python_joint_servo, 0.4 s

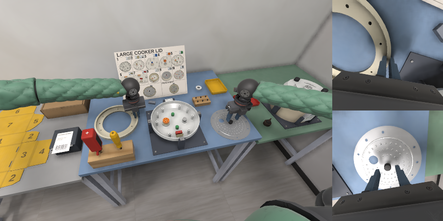R joints 45 76 -65 119 71 -78 40, 591 -459 46, 0 0 -100, 5 -100 0, 42. L joints 80 32 -104 102 -103 73 -100, 720 54 23, 0 0 -100, 12 -99 0, 8. Torso joints 781. Base. Head -10 48. Camera 141 -17 688, 66 -11 -74, -17 -99 0
right.servo_j([0.788, 1.322, -1.143, 2.068, 1.242, -1.357, 0.690])
right.gripper.move(0.042)
left.servo_j([1.394, 0.565, -1.812, 1.787, -1.803, 1.275, -1.747])
left.gripper.move(0.008)
torso.move(0.781)
base.move(0.000, 0.000, 0.000)
head.move(-0.169, 0.831)

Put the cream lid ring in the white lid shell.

left.servo_j([1.404, 0.569, -1.806, 1.795, -1.794, 1.284, -1.747])
left.gripper.move(0.000)
